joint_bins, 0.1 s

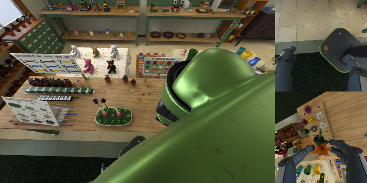R joints 75 9 127 -49 -105 -133, 102 -646 1203, -14 -14 -98, 83 52 -20, 44, tips 0 -31 145, 12 30 147, -12 31 147. L joints 68 -14 55 0 -87 -41, 160 231 706, 30 -34 -89, -78 -62 -3, 126, tips 0 75 145, 12 -74 147, -12 -74 147. Torso joints 816. Base. Head -42 57. Camera 108 -55 1810, 39 -36 -85, -67 -75 1

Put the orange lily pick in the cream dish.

119 120 136 132 127 129 60 128 128 128 128 128 128 128 128 128 128 128 128 128 128 128 255 128 128 128 128 128 128 128 128 128 128 128 128 128 128 128
